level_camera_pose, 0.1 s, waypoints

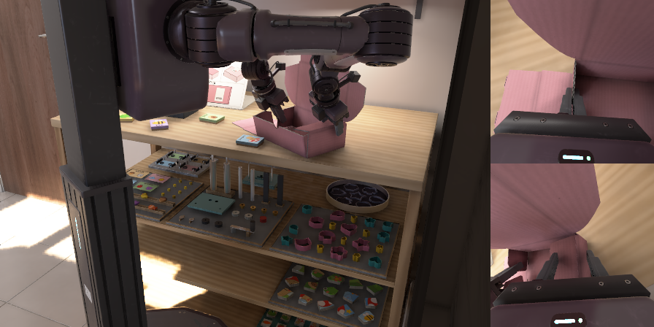R 247 429 1253, 25 78 57, 55 37 -75, 55. L 116 466 1422, 42 85 32, 61 0 -80, 2. Base. Camera 506, 0 40 92, 100 0 0
R562607563525578557555537425055 L529616606542585532561500420002 B500500500

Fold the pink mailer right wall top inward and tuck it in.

R561612564535583544558518421055 L529617606542585532561500421000
